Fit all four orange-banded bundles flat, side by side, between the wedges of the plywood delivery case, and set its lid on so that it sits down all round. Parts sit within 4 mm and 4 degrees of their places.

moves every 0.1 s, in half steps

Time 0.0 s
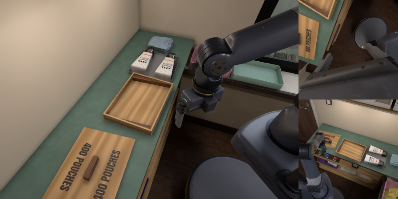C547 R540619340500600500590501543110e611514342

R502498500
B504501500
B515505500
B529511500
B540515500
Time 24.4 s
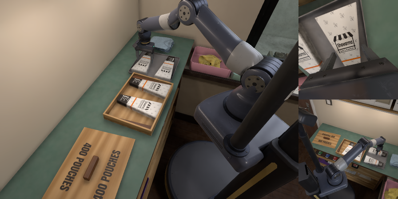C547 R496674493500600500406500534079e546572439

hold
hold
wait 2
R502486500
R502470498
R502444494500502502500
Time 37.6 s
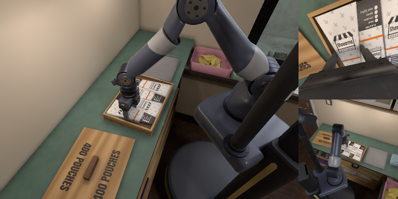C547 R483671385499600499537501593073e533544382

hold
hold
R500492500
R500478500
R495464488500510500475
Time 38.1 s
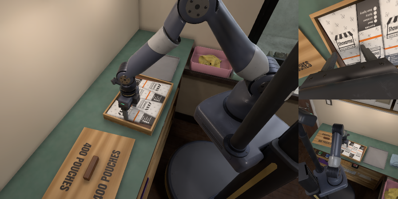C547 R483670385500600499537501593077e534543381

R486458465500522500500
R472464438500538500500
R460482413500554500500
R451494398500564500500
R447498392500570500500
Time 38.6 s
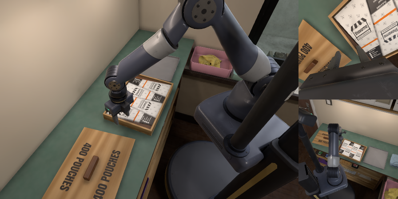C547 R474663367500600500571501571052e533544371

R449498392500570500500
R447498390500570500500
R447498392500570502500
R447500392500570502500
R451500398500566500500
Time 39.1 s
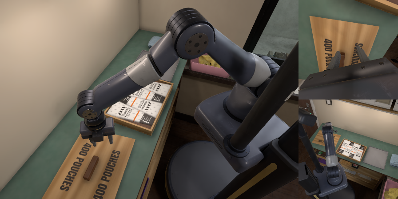C547 R459663337500600500599500512052e527556355

R456504409500560500500
R467510430498546502500
R481518459498528502500
R493516483500512502500
hold
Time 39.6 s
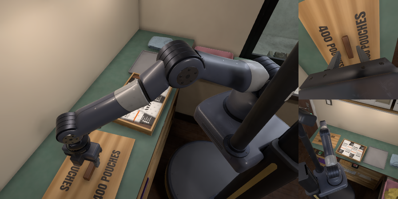C547 R451666321500600500597500476052e523570346

R500500500
hold
R502500502
hold
hold
hold
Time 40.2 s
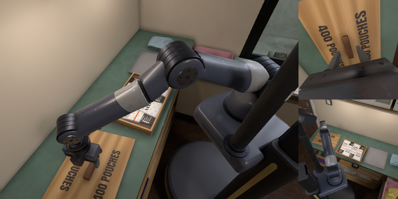C547 R451666320500600500597500476052e523570346

R502508500500500500492
R502518498
R502530498
R502538500
R502534500
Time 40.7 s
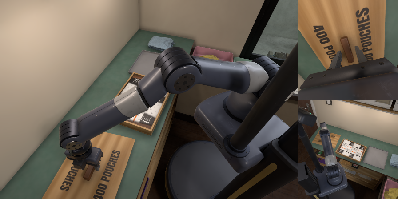C547 R451674320500600500597500476044e521574346

R502522500
R500510500
hold
hold
R502498502498500500469
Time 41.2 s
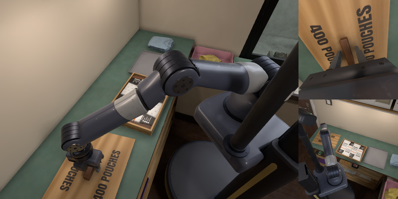C547 R451676320500600500597500476044e521576346

hold
R502498500500500500500
R502498500
hold
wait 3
R502486502
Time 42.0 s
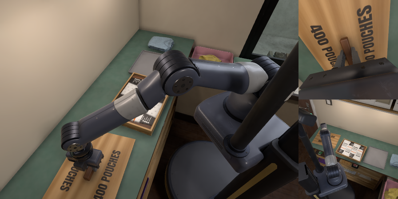C547 R451676320500600500597500476022e521576346

R502470502
R502440502
R506418506
R516426527500502500500
R526452554
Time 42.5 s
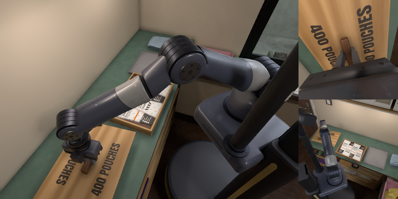C547 R452662322500600500597500476022e524565348

R539476581500504500500
R547490599500504500500
R553496608500504500500
R555498610500506500500
R555498610500506498500
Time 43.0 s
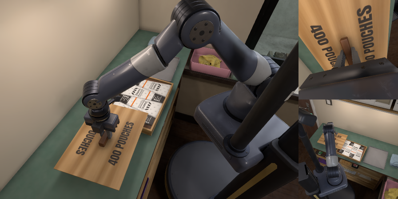C547 R464659349499600499596501472022e531548362

R555498610500506498500
R555496610
R553496610502504500500
R553498610502506500500
R553498608500506500500
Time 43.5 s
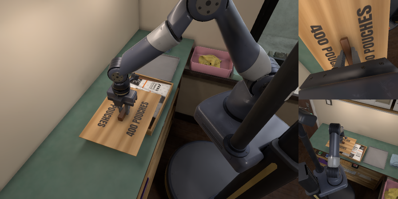C547 R479659379499600500595501468022e538539377

R555498608500506500500
R553498606
R549504600502504498500
R544510589502504498500
R530518558500504500500
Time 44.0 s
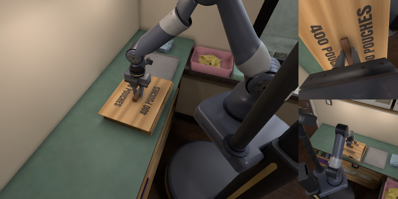C547 R492660407500600500593500464022e544535392

R516518529
R507512511
hold
hold
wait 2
R502498500
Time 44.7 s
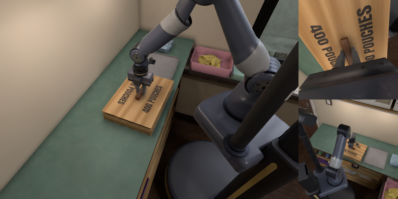C547 R494663410500600500593500463022e543537395

R502502498
R502506498502500500500
R502510498
R502512500
R504512500
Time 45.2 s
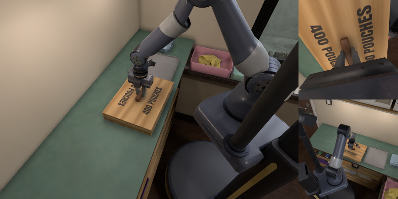C547 R494666410500600501593501463022e542538395

R502506500
R502502500
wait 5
R502500500
R502502500
hold
hold
R502498500
hold
hold
hold
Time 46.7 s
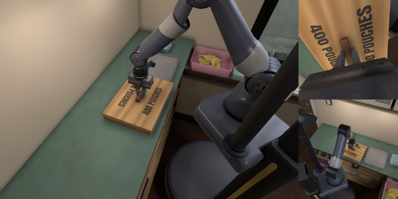C547 R494667410500600500593500463022e541539395

R502498500500500500514
hold
hold
hold
R502496500
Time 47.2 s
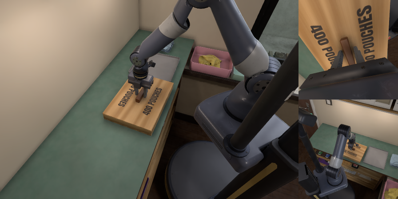C547 R494667410500600500593500463036e541539395

R502490500
R504474498500498500540
R508444497500498500540
R520420493500500500540
R545410487500502500539
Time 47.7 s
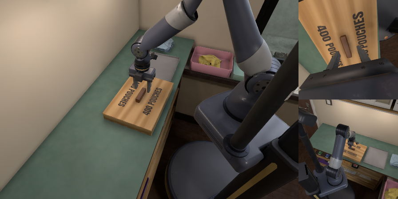C547 R497654409500600501593501463060e548532393

R570410477
R592414470500500500500
R600426467
R594454470
R576480477
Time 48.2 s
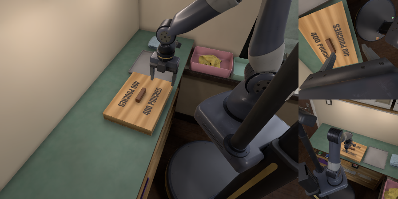C547 R521636401499600501593501463085e575516384

R547494485
R520498493
R508500499
hold
R502500500
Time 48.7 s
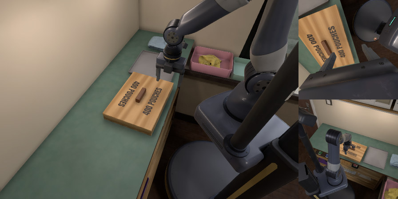C547 R525635400500600501593501463085e580514382

hold
hold
hold
hold
hold
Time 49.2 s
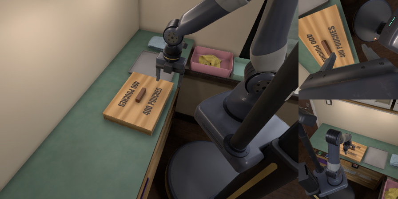C547 R525635400500600501593501463085e580514382

done
